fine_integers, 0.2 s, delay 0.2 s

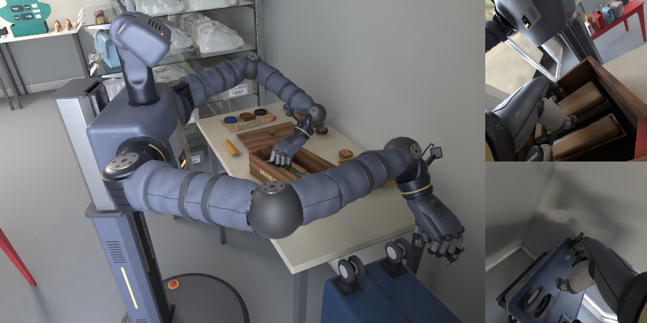R 700 -281 147, 0 0 -100, 60 -80 0, 30, tips 15 16 124, 15 78 126, 6 44 74, -10 40 66, -22 39 60. L 397 186 52, -18 -11 -98, 78 59 -21, 27, tips 15 -17 124, 15 -75 126, 6 -45 63, -10 -43 56, -22 -42 51. Base. Camera 352 -819 727, -7 84 -53, 100 4 -6
69972,-28054,14683,29825,9841,23,3001,1491,1587,12432,1533,7800,12569,607,4375,7410,-991,3993,6598,-2152,3875,5995,39733,18601,5220,-13410,-27074,2715,2749,1549,-1743,12425,1506,-7497,12557,648,-4487,6311,-1037,-4319,5609,-2216,-4161,5072,0,0,0

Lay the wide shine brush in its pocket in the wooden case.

70013,-28050,14681,29827,9843,20,3036,1497,1627,12433,1534,7798,12571,608,4377,7422,-994,4000,6605,-2131,3867,5993,39747,18601,5117,-13408,-27060,2740,3379,1563,-1212,12431,1491,-7950,12578,650,-4493,6309,-1069,-4265,5587,-2155,-4180,5138,3,0,-4
